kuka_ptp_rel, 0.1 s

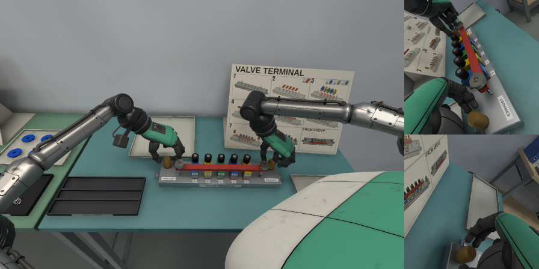R joints 140 10 -121 83 118 -110 163, 514 -88 64, -2 1 -100, -26 -97 -1, 33, tips 15 23 124, 24 71 125, 6 71 125, -10 41 64, -22 40 57. L joints 133 68 -111 98 131 -73 -59, 512 247 60, -1 0 -100, -11 99 0, 33, tips 15 -22 125, 23 -71 125, 6 -71 125, -10 -41 64, -21 -39 57. Torso joints 130. Base. Camera 121 160 535, 73 -3 -68, -1 -100 4

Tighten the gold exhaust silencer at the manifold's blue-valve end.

R: PTP_REL {A1 1.33, A2 2.32, A3 0.75, A4 5.38, A5 -5.37, A6 3.23, A7 -7.59}
R: SET_ring({ring_x 0.0, ring_y 0.0, ring_z 1.0})
L: PTP_REL {A1 1.81, A2 2.90, A3 -0.73, A4 4.92, A5 -7.42, A6 4.01, A7 14.36}
L: GRIP(33.9)
L: SET_ring({ring_x 0.0, ring_y -0.1, ring_z 1.3})
